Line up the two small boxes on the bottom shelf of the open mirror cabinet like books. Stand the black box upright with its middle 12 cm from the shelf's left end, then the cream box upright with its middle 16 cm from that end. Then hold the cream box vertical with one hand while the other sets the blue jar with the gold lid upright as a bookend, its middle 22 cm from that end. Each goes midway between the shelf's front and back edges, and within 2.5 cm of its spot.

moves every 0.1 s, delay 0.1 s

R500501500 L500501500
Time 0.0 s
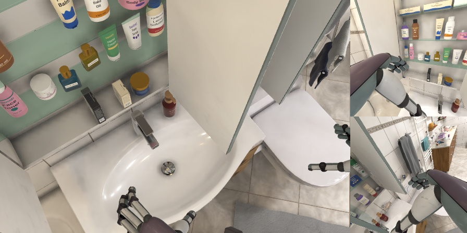C566 R594712324435557550565507576114t515476637i521609641m504609641r487610636l472611618e655707197 L495689286495577563592529473114t515524637i521391641m504391641r487390636l472389618e506722179

hold
Li501500500r500512501l500503502
Li502500500m501500500r501549491l498528508
Li502500500m502500500r502570464l501567494
Lr504558438l505574459
Li501500500r502527452l506543439
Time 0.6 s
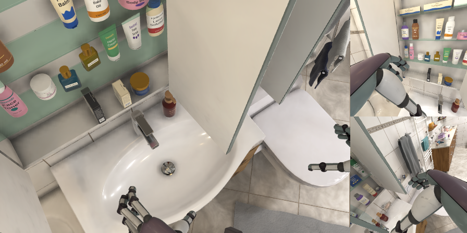C566 R594712324435557550565507576114t515476637i521609641m504609641r487610636l472611618e655707197 L495689286495577563592529473114t515525637i523391641m505391641r489442623l471426626e506723179

Lr502505478l504510456
Lr501500492l501497483
Lr500499494l501499495
R500498501 L500498501
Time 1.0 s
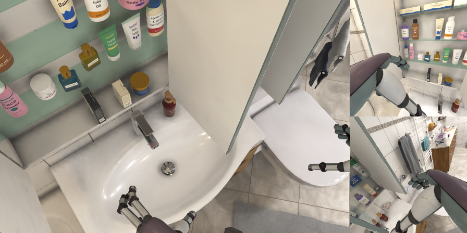C566 R594712324435557550565507576114t515476637i521609641m504609641r487610636l472611618e655707197 L495689286494577563592529473114t515525637i524391641m506391641r492468575l477469565e506723179

R500491501e500491500 L500491501e500490501
R500482501e500482500 L500482501e500481501
R500474500e500475500 L500474500e500474501
R500470500e500473501 L500470500e501471502
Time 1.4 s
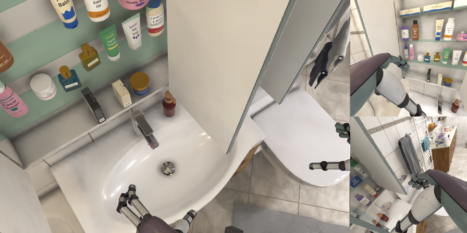C566 R594709324435557550565507576114t515476637i521609641m504609641r487610636l472611618e655705197 L495686286494577563592529473114t515525637i524391641m506391641r491468570l478469563e506720180

R500471500e500473501 L500471500e500472501
R500475500e500473500 L500475500e500473500
R500482500e500475498 L500482501e499478497
hold
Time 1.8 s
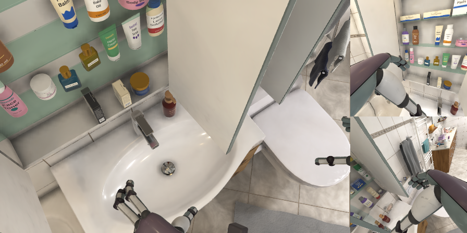C566 R594699324435557550565507576114t515476637i521609641m504609641r487610636l472611618e655696197 L495677286494577563592529473114t515525637i524391641m506391641r491468570l478469563e506711180

hold
L500500500
hold
hold
hold
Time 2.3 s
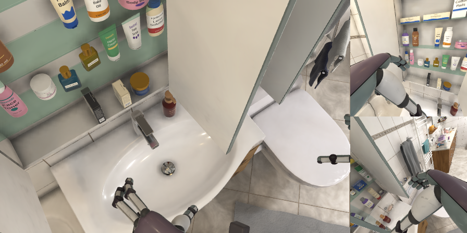C566 R594697324435557550565507576114t515476637i521609641m504609641r487610636l472611618e655692196 L495674286495577563592529473114t515525637i524391641m506391641r491468570l478469563e506707179

L498503500499503502500t500497501i500503500m500504500
L496506500498506505500t500489502i500512500m500512500
L493510500496510509500i500512500m500512500
L491512501496513512500t500486501i500511500m500512500
L489515502495516514500t500487500i500512500m500512500
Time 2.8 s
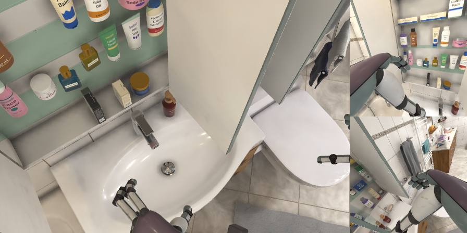C566 R594697324435557550565507576114t515476637i521609641m504609641r487610636l472611618e655692196 L494675286494578562589532467099t515515639i524401641m506401640r491468570l478469563e503709178

L487516503495517516500t500488500i500512500m500512500
L486518503495517517500t500489500i500512500m500512500
L485518504495517518500t500488500i500512500m500512500
L484519506495517518500t500489500i500512500m500512500
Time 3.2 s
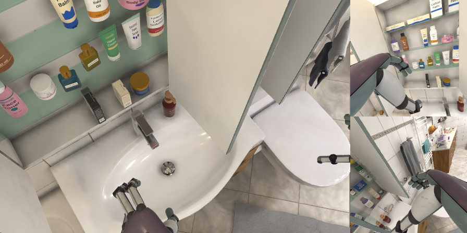C566 R594696324435557550565507576114t515476637i521609641m504609641r487610636l472611618e655692196 L489680286492581559574544450069t515500640i524416641m506416641r491468570l478469563e494715176

L483519507495517518500t500492500i500511500m500511500
L481520510496516518500t500495500i500505500m500505500
L480522511495516518500t500496500i500504500m500503500e467523504
L478524515495515518500t500503500i500503499m500503499
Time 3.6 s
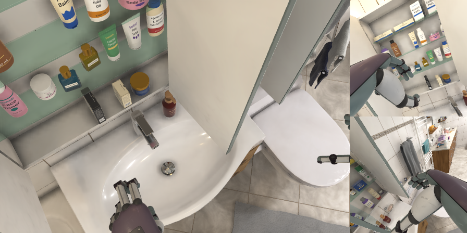C566 R594696324435557550565507576114t515476637i521609641m504609641r487610636l472611618e655692196 L483686288486582556553554435043t515488640i524430641m506430641r491468570l478469563e484722176

L476525518495515519500t501491499i499509498m500509498r500500497l500499498
L473527522494515519500t500498500i500500501m501500500r501500500l500499500
L471529525494515519500t500488498i500504499m500503499r500500499l500500499
L469531529493514519500t499502500i500496501m500496501r500500502l500501501
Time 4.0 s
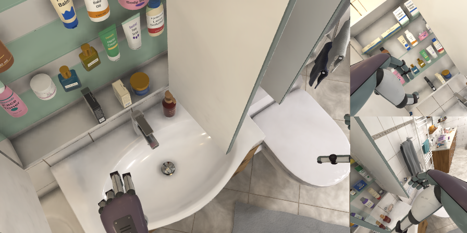C566 R594696324435557550565507576114t515476637i521609641m504609641r487610636l472611618e655692196 L475694294478581554528559424032t516482639i523436640m506436639r491468569l478468562e474729178

L467533534493514520500i500497500e472515516
L466535539493513520500r500500501l500500501e473513518
L465536542494513521500e475511519
L466537546495512521500e478507520
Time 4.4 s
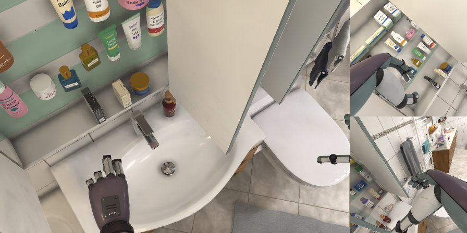C566 R594696324435557550565507576114t515476637i521609641m504609641r487610636l472611618e655692196 L464705304469579552502555417037t515484639i523432640m506432640r491468570l478469562e465734183

L468538548495511522500e480504521
L470539550495511522500
L473540551495510522500
L478540551496510523500
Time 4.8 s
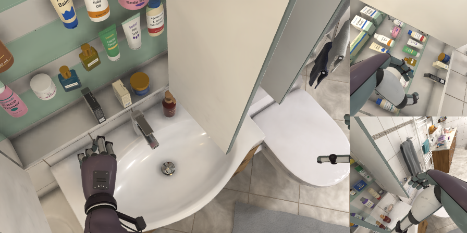C566 R594697324435557550565507576114t515476637i521609641m504609641r487610636l472611618e655692196 L452716320457574552478547415037t515484639i524432640m506432640r491468570l478468563e458736190

L484540550496509523500e487491525
L489540549496508523500e487490527
L494540548495508523500e487489531
L500540546495507524500e487489534
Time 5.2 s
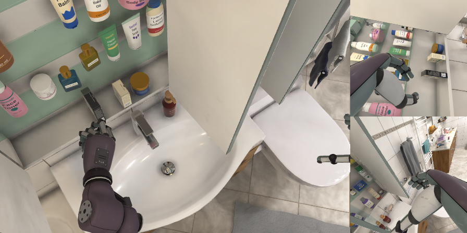C566 R594696324435557550565507576114t515476637i521609641m504609641r487610636l472611618e655692196 L445729337445564554458534416037t515484639i524432640m506432640r491468570l478468563e453733199

L505539544494506524500e485492538
L510538541494506523500
L513536537494505521500
L513530529495504517500
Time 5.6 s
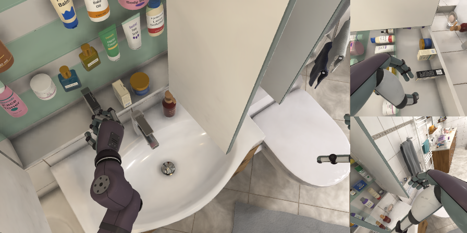C566 R594696324435557550565507576114t515476637i521609641m504609641r487610636l472611618e655692196 L445741352433551554445515418037t515484639i524432640m506432640r491468570l478468563e449730211

L511522521496502513500
L507513511498501508500
L504506505
hold
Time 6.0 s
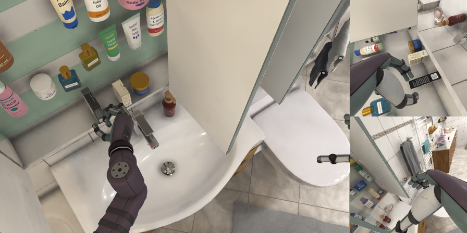C566 R594697324435557550565507576114t515476637i521609641m504609641r487610636l472611618e655692196 L448749360427542554441501419037t515484639i524432640m506432640r491468570l478468563e446728221

hold
hold
L496503508
L492506517499500500500
L488507523
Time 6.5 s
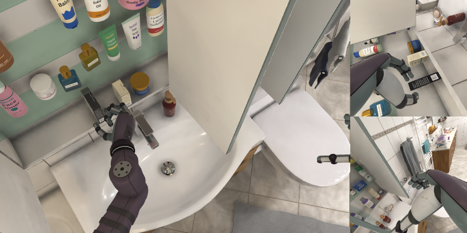C566 R594696324435557550565507576114t515476637i521609641m504609641r487610636l472611618e655692196 L448749361427541554441500420037t515484639i524432640m506432640r491468570l478468563e446728222

L486506524
L486505522500501500500
L487504519
L492503513
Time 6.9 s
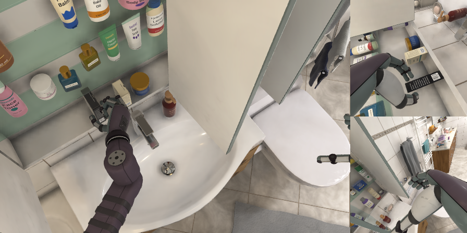C566 R594697324435557550565507576114t515476637i521609641m504609641r487610636l472611618e655692196 L444751368427542554441499420037t515484639i524432640m506432640r491468570l478468563e445728229

hold
L499501502
L500501500
hold
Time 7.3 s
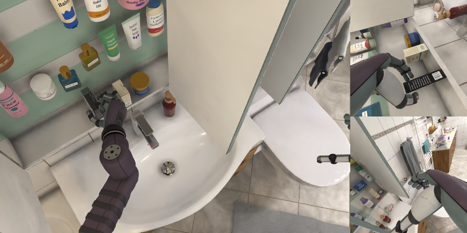C566 R594697324435557550565507576114t515476637i521609641m504609641r487610636l472611618e655692196 L442752372427542554440499420037t515484639i524432640m506432640r491468570l478468563e444728232

hold
hold
hold
L501501499
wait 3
Lt500494500i500505500m500505500
hold
Li500505500m500505500
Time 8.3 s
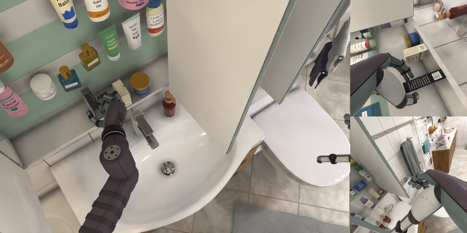C566 R594697324435557550565507576114t515476637i521609641m504609641r487610636l472611618e655692196 L442752372427542554440500420035t515483639i524433640m506433640r491468570l478468563e444729231

Lt500496500i500505500m500505500
Lt500501500i500505500m501500500
Li500505500m500499500
Lt501500500i501500500m500501500
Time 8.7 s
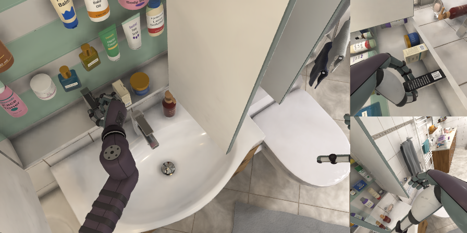C566 R594697324435557550565507576114t515476637i521609641m504609641r487610636l472611618e655692196 L442752372427542554440500420026t515479640i524440641m506437641r491468570l478468563e444729231

Lt501493499i500501499m500504499r500500499l500500499
Lt501488498i499503498m500506498r500500496l500500497
Lt501486497i498506498m500507497
Lt501488498i499507498r500500496l500499497
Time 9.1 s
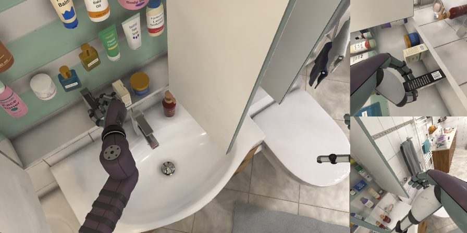C566 R594697324435557550565507576114t515476637i521609641m504609641r487610636l472611618e655692196 L442752372427542554440500420023t515478639i524440640m507438641r491468569l478468561e444729232

L501499500m499508497r500499496l500499497
L501497500t500489498i499507498l500499497
L500496500r500499497l500499497
L500495500m500506498r500499497l500499497
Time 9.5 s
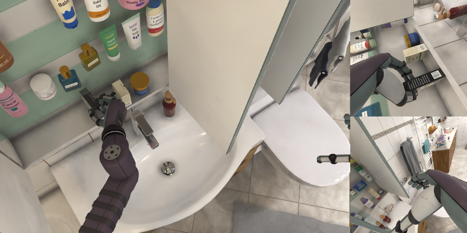C566 R594697324435557550565507576114t515476637i521609641m504609641r487610636l472611618e655692196 L442752372427542554440500420022t515477639i524441640m506439640r491467563l478467557e444728232

hold
Lr500499497l500499497
L501499499
Lr500499498l500499498
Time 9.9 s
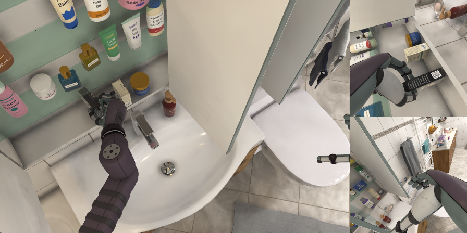C566 R594697324435557550565507576114t515476637i521609641m504609641r487610636l472611618e655692196 L442751372427542554440499420022t515477639i523441640m506439641r491466560l478466554e444727231

hold
Lr499498499l499499499
L496501498
L488501494
L476501487500501500500
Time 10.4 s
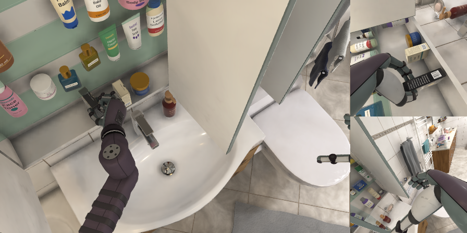C566 R594697324435557550565507576114t515476637i521609641m504609641r487610636l472611618e655692196 L442750371427542554440499420022t515477639i523441640m506439641r491463558l477464552e445727231

L465500481501502500500
L456500477501503500500
L452500476501503501500
L452501476500503501500
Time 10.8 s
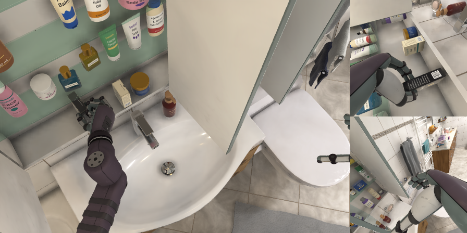C566 R594697324435557550565507576114t515476637i521609641m504609641r487610636l472611618e655692196 L432751367428542556438500421022t515477639i523441640m506439641r490463558l477464551e446728224

L455501477500503501500
L457502478500503500500
L460502480501503501500
L464502482501503501500
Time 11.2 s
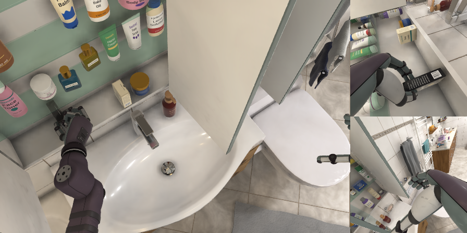C566 R594696324435557550565507576114t515476637i521609641m504609641r487610636l472611618e655692196 L416751359430541559436499424022t515477639i523441640m506439641r490463558l477464551e451722216

L471503485
L480503489500501500500
L488504493
L494504496
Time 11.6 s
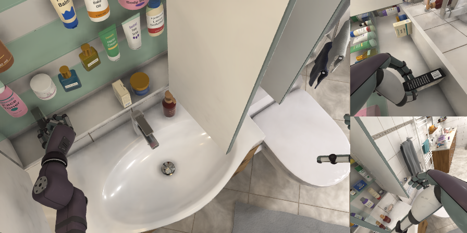C566 R594696324435557550565507576114t515476637i521609641m504609641r487610636l472611618e655692196 L406752354432540561433500425022t515477639i523441640m506439641r490463558l477464551e457714216

L498503498
hold
hold
Lt500491498i500504499m500505498
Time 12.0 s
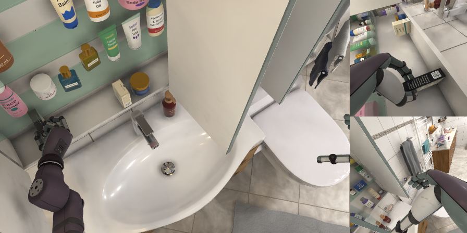C566 R594696324435557550565507576114t515476637i521609641m504609641r487610636l472611618e655692196 L404752353432540561433500425022t515477639i524441640m506439641r490463558l477464551e457713216

Lt500497499i500501499m500502499
Lt500501500i500499500m500499500
Lt500503500i500497500m500497500
Lt500505500i500495500m500495500
Lt501510500i500489500m500490500r500502505l501502505
Lt500507500i500491500m500493500r501504508l501504507
Lt500504500i500495500r501504508l501503508
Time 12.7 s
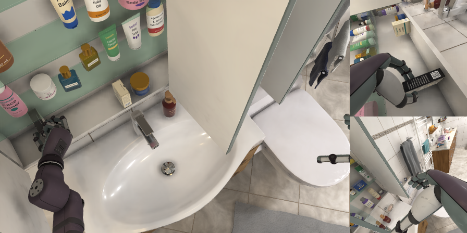C566 R594697324435557550565507576114t515476637i521609641m504609641r487610636l472611618e655692196 L404753353432540561433500425035t515483639i524434640m506433641r490464559l477465553e457714216

L501500499r500501506l500501506
L505499492r500500504
L511498484r500500503l500500502
L519497473
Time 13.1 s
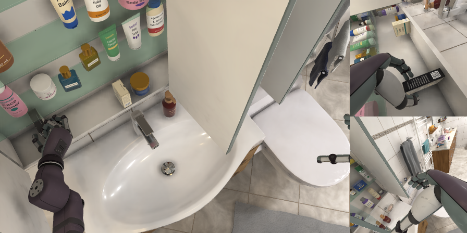C566 R594697324435557550565507576114t515476637i521609641m504609641r487610636l472611618e655692196 L405753353432540561433500425043t515487639i524429640m506429641r491467568l478468562e458713215

L527497467
L539497474498502498500
L549498488496503496500
L555500507493504494500e534462512
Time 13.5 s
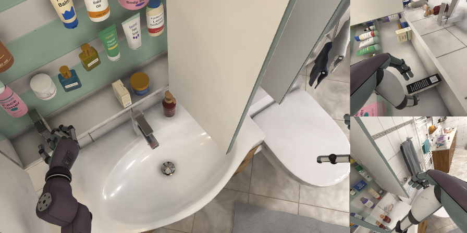C566 R594696324435557550565507576114t515476637i521609641m504609641r487610636l472611618e655692197 L412751343432541561433500426044t515487639i524429640m506429641r491468570l478468562e463713205

L557501522492505493500e531459528
L556502530492505492500e531458539
L557503534492506492500e531461544
L557503535492506492500e530466544
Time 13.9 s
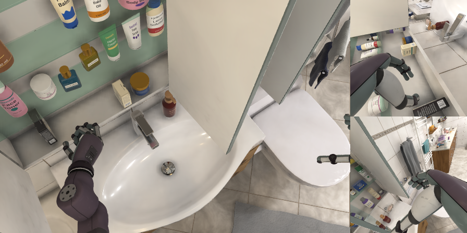C566 R594696324435557550565507576114t515476637i521609641m504609641r487610636l472611618e655692196 L431751348438550561429499429044t515487639i524429640m506429641r491468570l478468562e474700211

L556503535492506492500e527473543
L555504535493505492500e520480540
L554505536494504493500e513486537
L552505536496503496500e505492533
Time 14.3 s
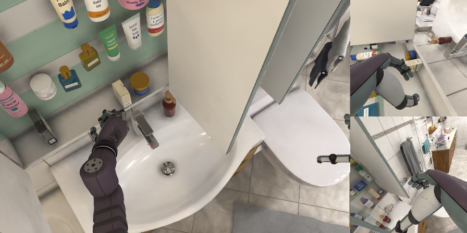C566 R594697324435557550565507576114t515476637i521609641m504609641r487610636l472611618e655692196 L450753359447561559425499434044t515487639i524429640m506429641r491468570l478468562e483690225

L547505534498502498500e500497529
L538505528e496500523
L528504520e495501517
L517503511e496501509
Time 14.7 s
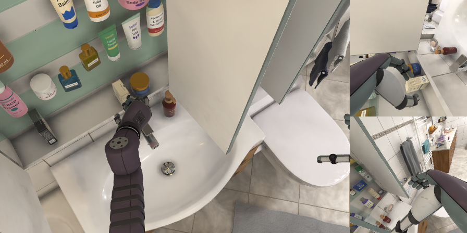C566 R594697324435557550565507576114t515476637i521609641m504609641r487610636l472611618e655692196 L466755370451565558423500436044t515487639i524429640m506429641r491468570l478468562e485688236

Le497501504
hold
L500500500500500500500
Le500501501
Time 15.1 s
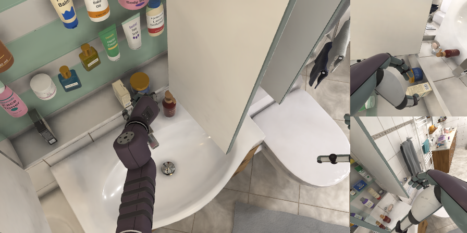C566 R594697324435557550565507576114t515476637i521609641m504609641r487610636l472611618e655692196 L470755373451565558423500436044t515487639i524429640m506429641r491468570l478468562e484688238

hold
hold
hold
hold
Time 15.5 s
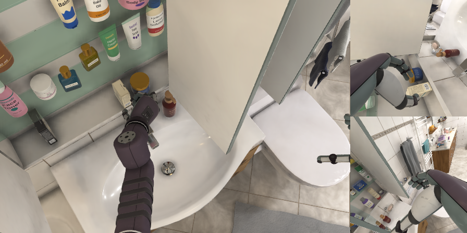C566 R594697324435557550565507576114t515476637i521609641m504609641r487610636l472611618e655692196 L470755373451565558423500436044t515487639i524429640m506429641r491468570l478468562e484688238

hold
L496502505
L492503511499500499500
L489504517
L487505519
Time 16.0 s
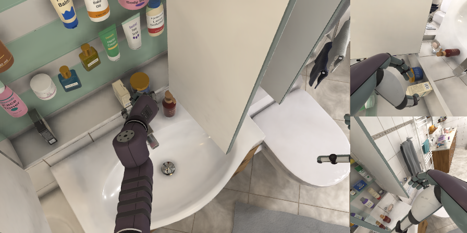C566 R594696324435557550565507576114t515476637i521609641m504609641r487610636l472611618e655692196 L469755375451565558423500436044t515487639i524429640m506429641r491468570l478468562e484688240

L487505519
L488504518
L489503516
L491502514
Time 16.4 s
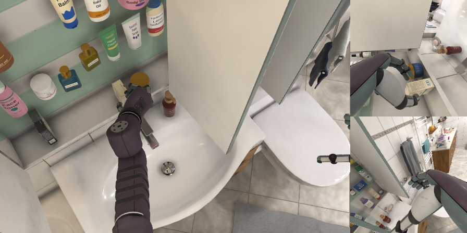C566 R594697324435557550565507576114t515476637i521609641m504609641r487610636l472611618e655692196 L465757381452566557423500436044t515487639i524429640m506429641r491468570l478468562e487687249

L494501509
hold
L499501501
hold
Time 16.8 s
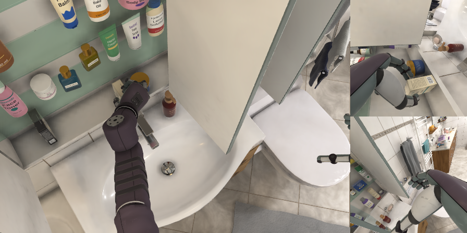C566 R594697324435557550565507576114t515476637i521609641m504609641r487610636l472611618e655692196 L462757385452566557423500436044t515487639i524429640m506429641r491468570l478468562e489687253

hold
hold
Lt500495500i500505500m500505500
hold
Lt500495500i500505500m500506500
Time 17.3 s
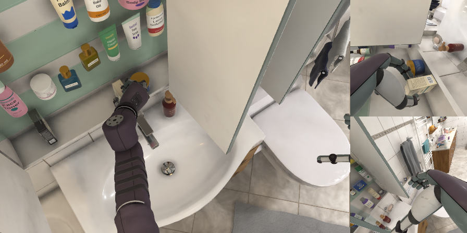C566 R594697324435557550565507576114t515476637i521609641m504609641r487610636l472611618e655692196 L462758385452566557423500436041t515486639i524430640m506430641r491468570l478468562e489687254

Lt500496500i500505500m500506500
Lt500496500i500505500m500506500
Li500505500m500506500
Lt500501500i500505500m500500499
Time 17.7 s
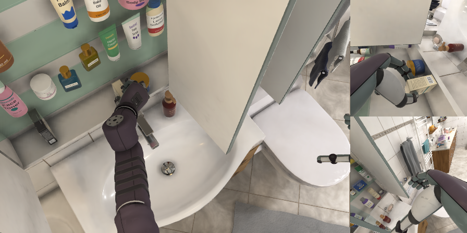C566 R594697324435557550565507576114t515476637i521609641m504609641r487610636l472611618e655692196 L462757385452566557423500436029t515481639i524438640m506437641r491468570l478468562e489687254

Lt500499500i499500500m500502499
Lt501494499i499501499m500504498
Lt501488498i499503498m500506498r500500496l500500497
Lt501485497i500506498m500507497
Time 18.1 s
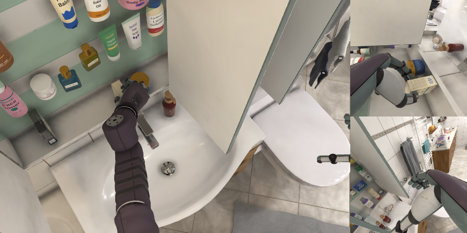C566 R594697324435557550565507576114t515476637i521609641m504609641r487610636l472611618e655692196 L462757385452566557423500436028t515482640i523439641m506439641r491468570l478468562e489687254

Lr500500496l500500497
L501499500m499508497r500499496l500499497
L500498499l500499497
L500496499r500499497l500499497
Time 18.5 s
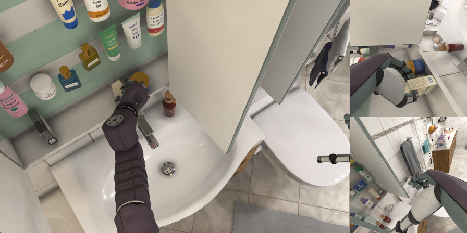C566 R594697324435557550565507576114t515476637i521609641m504609641r487610636l472611618e655692196 L462757385452566557423500436025t515480639i524440640m507439640r491467564l478468558e489687254

L500496499r500499497l500499497
L500496500
Lr500499497l500499497
hold
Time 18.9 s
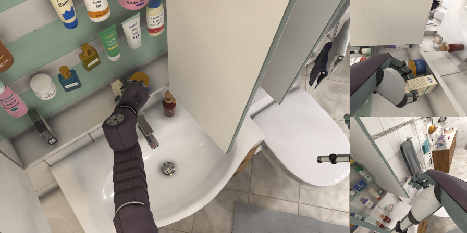C566 R594697324435557550565507576114t515476637i521609641m504609641r487610636l472611618e655692196 L462756385452566557423500436025t515480639i524440640m506439641r491466560l478466554e488687253

Lr500498498l499499498
hold
hold
L492500494
L482500488500501500500
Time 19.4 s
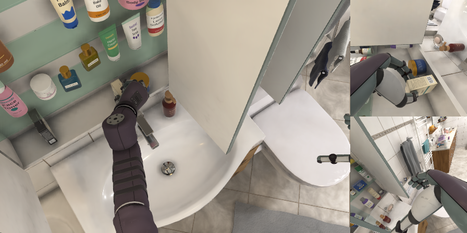C566 R594697324435557550565507576114t515476637i521609641m504609641r487610636l472611618e655692196 L462756385452566557423500436025t515480639i524440640m506439641r491464558l477465552e488687253

L469500480
L460501475500502500500
L455501472
L452501471500502500500
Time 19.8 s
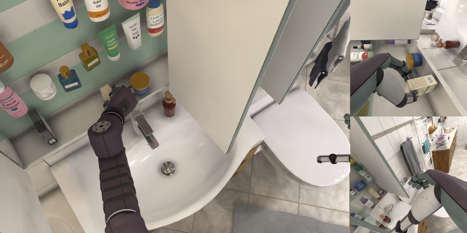C566 R594697324435557550565507576114t515476637i521609641m504609641r487610636l472611618e655692196 L452756379453566558422500437025t515480639i524440640m506439641r491464558l477465552e487687250

L452501471
L454501472500502500500
L456502473
L458502475500502500500t499487498m500508497l500499500
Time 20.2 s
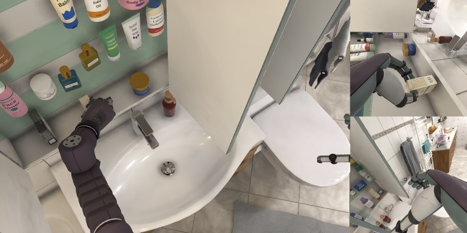C566 R594697324435557550565507576114t515476637i521609641m504609641r487610636l472611618e655692196 L436756369454566559421500438025t515480639i524440640m506439641r491464558l477465552e486688248

L461503476
L463502478500502500500
L469502481
L475503484
